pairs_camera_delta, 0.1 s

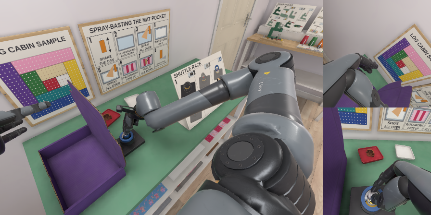R -153 100 656, -34 86 37, -28 -47 84, 0, tips 16 38 122, 24 53 124, 6 45 63, -14 43 56. L -328 13 369, 20 -37 91, 90 -29 -31, 96, tips 17 13 122, 29 -106 123, 6 -107 125, -18 -107 121. Base. Camera 604, 0 -75 -66

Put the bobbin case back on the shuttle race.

R: position x=+1 y=+5 z=+4 thumb thumb_x=+5 thumb_y=+12 thumb_z=-4 index index_x=-1 index_y=-11 index_z=-5 middle middle_x=+0 middle_y=+0 middle_z=+0 ring ring_x=+0 ring_y=+0 ring_z=+0 | L: position x=+0 y=+0 z=+0 | base forward=+0 left=+0 turn_left=+0.0
